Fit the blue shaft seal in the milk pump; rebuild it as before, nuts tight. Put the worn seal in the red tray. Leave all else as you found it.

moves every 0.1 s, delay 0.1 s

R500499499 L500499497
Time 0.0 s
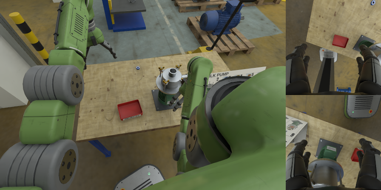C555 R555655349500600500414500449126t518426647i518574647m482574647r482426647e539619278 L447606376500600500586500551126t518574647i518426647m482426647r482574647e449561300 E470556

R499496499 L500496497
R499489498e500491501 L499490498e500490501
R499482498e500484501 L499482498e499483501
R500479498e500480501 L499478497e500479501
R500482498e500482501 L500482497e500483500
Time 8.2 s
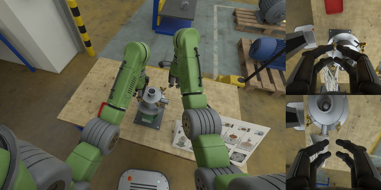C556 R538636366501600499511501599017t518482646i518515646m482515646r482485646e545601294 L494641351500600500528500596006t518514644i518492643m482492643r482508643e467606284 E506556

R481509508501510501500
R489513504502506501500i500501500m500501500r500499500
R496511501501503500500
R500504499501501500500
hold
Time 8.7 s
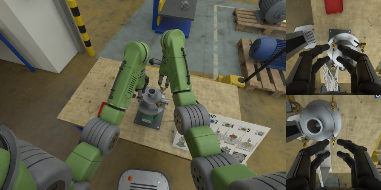C556 R528641370500600499528501596018t518483647i518517647m482517647r482483647e541605299 L494641351500600500528500596018t518517646i518483646m482483647r482517647e467606284 E506556

hold
hold
R500500499
hold
L500499498
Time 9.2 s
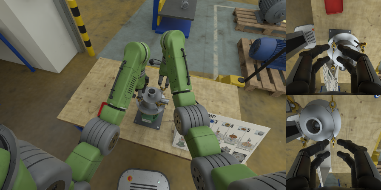C556 R528641370500600500527500596018t518483647i518517647m482517647r482483647e541606299 L494641351500600500528500596018t518517646i518483646m482483647r482517647e467606284 E506556

hold
hold
hold
R501507498 L500507500500499500500
R501515498500501500500e501509498 L501515500e500509501
R501520498e501509496 L501521500e500509499
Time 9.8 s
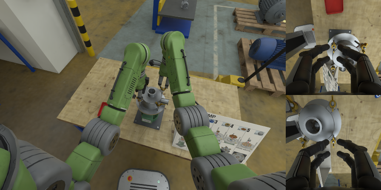C556 R528643370500600500528500596018t518483647i518517647m482517647r482483647e541607299 L494643351500600500527500596018t518517646i518483646m482483647r482517647e467607285 E506556

R500521499e501508496 L501521499e499509497
R500518498e500504499 L500518499e499510498
R500513499 L500513498501499500500e499508499
R500506498 L500507498
R500502498
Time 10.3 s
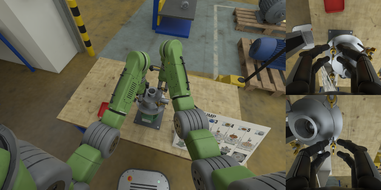C556 R528652370500600500528500596018t518483647i518517647m482517647r482483647e541610297 L495652351500600500526500597018t518517646i518483646m482483647r482517647e466611283 E506556

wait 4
R500499498
hold
hold
hold
R500499498500499500500t500505500i500495500m500495500r500505500 Lt500495500i500505500m500505500r500495500
R500499499500498500500 L499499500500499500500
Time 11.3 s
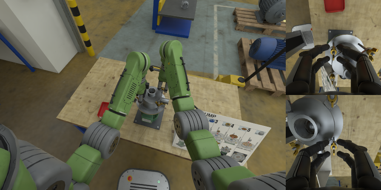C556 R528652370500600500528500596018t518483647i518517647m482517647r482483647e541610297 L495652351500600500526500597018t518517646i518483646m482483647r482517647e466611283 E506556

R500499499t500505500i500495500m500495500r500505500 Li500505500m500505500r500495500
Rt500505500i500495500m500494500r500506500 Lt500495500i500505500m500506500r500494500
Rt500505500i500495500m500494500r500506500 Li500505500m500505500r500495500
Rt500505500i500495500m500494500r500506500 Lt500496500i500505500m500506500r500494500
Rt500505500i500499500m500499500r500505500 L500499498500499500500t500495500i500505500m500501500r500494500
